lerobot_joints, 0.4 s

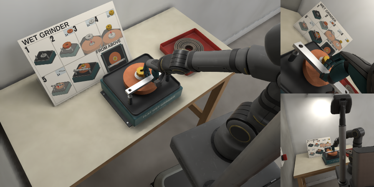R joints -22 -13 8 136 -31 20 44, 388 173 164, 7 2 -100, 97 23 7, 17, tips 13 24 104, 19 54 106, 6 54 105. Torso joints 504. Base. Camera -126 464 881, 52 -25 -81, -42 -91 2
{"j1.pos": -22.5, "j2.pos": -12.9, "j3.pos": 8.4, "j4.pos": 136.3, "j5.pos": -30.6, "j6.pos": 19.8, "j7.pos": 43.9, "grip.pos": 21, "thumb_x.pos": 12.7, "thumb_y.pos": 24.5, "thumb_z.pos": 104.1, "index_x.pos": 19.5, "index_y.pos": 54.1, "index_z.pos": 105.6, "middle_x.pos": 5.6, "middle_y.pos": 54.1, "middle_z.pos": 105.1, "t1.pos": 503.6, "forward.pos": 0.0, "left.pos": 0.0, "turn_left.pos": 0.0}

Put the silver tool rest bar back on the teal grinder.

{"j1.pos": -21.4, "j2.pos": -12.2, "j3.pos": 9.4, "j4.pos": 136.9, "j5.pos": -32.4, "j6.pos": 18.6, "j7.pos": 45.8, "grip.pos": 2, "thumb_x.pos": 13.7, "thumb_y.pos": 39.4, "thumb_z.pos": 99.2, "index_x.pos": 18.5, "index_y.pos": 46.0, "index_z.pos": 103.3, "middle_x.pos": 4.8, "middle_y.pos": 46.1, "middle_z.pos": 101.9, "t1.pos": 503.7, "forward.pos": 0.0, "left.pos": -0.1, "turn_left.pos": 0.0}
